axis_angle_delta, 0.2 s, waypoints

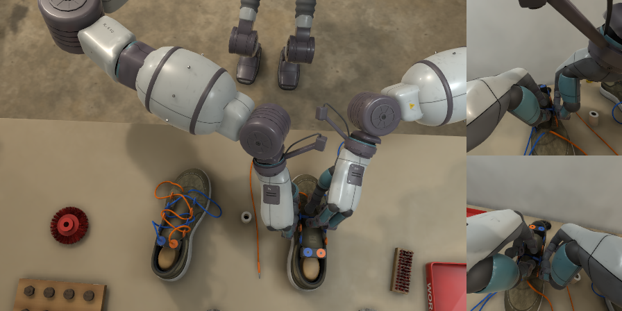R 840 106 82, 2 36 -93, 100 -6 -1, 0, tips 24 48 133, 28 65 136, 9 56 80. L 833 144 106, 41 -35 -84, -91 -18 -37, 3, tips 22 -41 153, 24 -75 155, 9 -54 93. Base. Camera 980 5 1023, -27 -6 -96, -16 99 -1

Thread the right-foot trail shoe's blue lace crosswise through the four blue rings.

right position: 0.0 -0.4 -0.1; thumb: 0.1 0.9 -0.4; index: 0.2 -0.8 -0.5; middle: 0.0 0.0 -0.1
left position: -0.4 0.6 0.8; rotation: -0.02 0.85 -0.52 0.1; gripper: 0.3; thumb: 0.0 0.0 0.0; index: 0.0 0.0 0.0; middle: 0.0 0.0 0.0
base: 0.0 0.0 0.0
